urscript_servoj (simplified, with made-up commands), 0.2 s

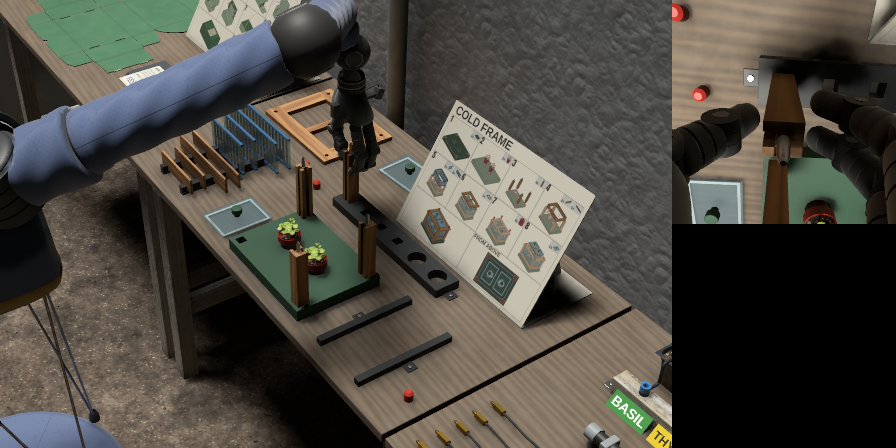R joints 117 25 -125 93 -66 23 -115, 835 -156 913, -1 -1 -100, 1 -100 1, 36, tips 0 -30 176, 15 29 178, -15 29 178. Torso joints 594. Base. Camera -245 -1785 2237, 43 67 -61, 84 -54 -1
servoj([2.0410, 0.4362, -2.1898, 1.6284, -1.1534, 0.3963, -2.0143])
rq_move(194)
set_thumb([0.000, -0.030, 0.176])
set_index([0.015, 0.029, 0.178])
set_middle([-0.015, 0.029, 0.178])
set_torso([0.594])
set_base([0.000, 0.000, 0.0000])

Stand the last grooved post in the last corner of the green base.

servoj([2.0140, 0.4408, -2.1888, 1.6335, -1.1382, 0.3669, -2.0062])
rq_move(209)
set_thumb([0.000, -0.026, 0.176])
set_index([0.015, 0.024, 0.178])
set_middle([-0.015, 0.025, 0.178])
set_base([0.000, 0.000, -0.0006])
